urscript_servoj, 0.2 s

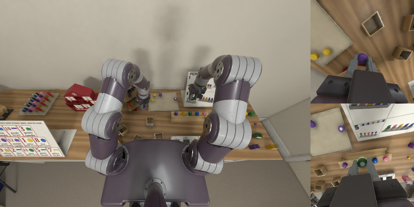R joints 12 19 26 93 0 42 -12, 450 -270 189, 0 0 -100, 1 -100 0, 29. L joints -17 33 19 97 -7 37 -111, 427 90 114, -8 10 -99, -71 70 13, 28. Torso joints 727. Base. Head 0 57. Camera 13 -3 790, 54 0 -84, 0 -100 0
servoj([0.2022, 0.3287, 0.4455, 1.6287, -0.0035, 0.7338, -0.2107]) # right
rq_move(177) # right
servoj([-0.3021, 0.5807, 0.3396, 1.6900, -0.1232, 0.6402, -1.9458]) # left
rq_move(180) # left
set_torso([0.727])
set_base([0.000, 0.000, 0.0000])
set_head([-0.0013, 0.9941])

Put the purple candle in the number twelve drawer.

servoj([0.2008, 0.3271, 0.4456, 1.6300, -0.0041, 0.7336, -0.2088]) # right
rq_move(255) # right
servoj([-0.2858, 0.5758, 0.3422, 1.6978, -0.0834, 0.6257, -1.9819]) # left
rq_move(255) # left
set_base([-0.003, 0.002, -0.0016])
